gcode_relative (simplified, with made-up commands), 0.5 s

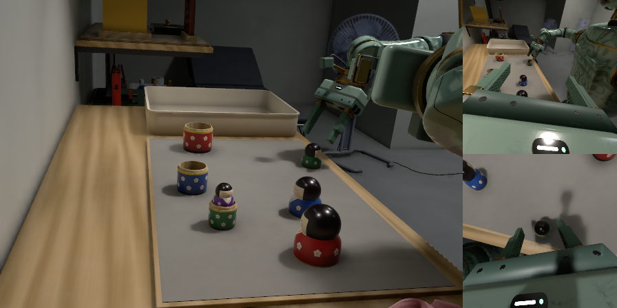R 470 -266 90, 39 41 -82, 75 -66 2, 65. L 378 268 300, 6 -99 -12, -99 -5 -9, 110. Camera 464 762 367, 18 -93 -32, -97 -22 7

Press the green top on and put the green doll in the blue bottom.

T1 G91 G1 X7.1 Y4.8 Z-23.7 A0.0 B0.0 C0.0 S62.5
T2 G91 G1 X0.0 Y-0.1 Z0.0
